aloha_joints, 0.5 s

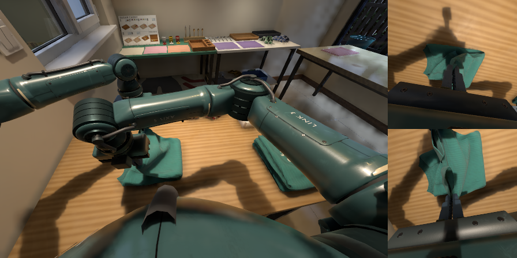R joints 85 -6 -87 98 -107 98 104, 351 115 948, 21 -2 -98, -4 -100 1, 4. L joints 90 27 -91 83 94 -91 -126, 502 108 948, -7 -1 -100, -4 -100 1, 4. Torso joints 383. Base. Head -10 46. Camera 108 -14 1312, 68 -12 -72, -17 -98 0
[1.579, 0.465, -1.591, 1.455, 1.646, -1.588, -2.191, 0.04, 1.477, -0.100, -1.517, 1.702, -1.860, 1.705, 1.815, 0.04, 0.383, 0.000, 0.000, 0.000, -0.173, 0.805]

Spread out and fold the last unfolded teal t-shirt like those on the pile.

[1.467, 0.581, -1.617, 1.479, 1.568, -1.481, -2.269, 0.01, 1.388, -0.244, -1.632, 1.494, -1.948, 1.601, 1.771, 0.01, 0.383, 0.000, 0.000, 0.000, -0.174, 0.805]
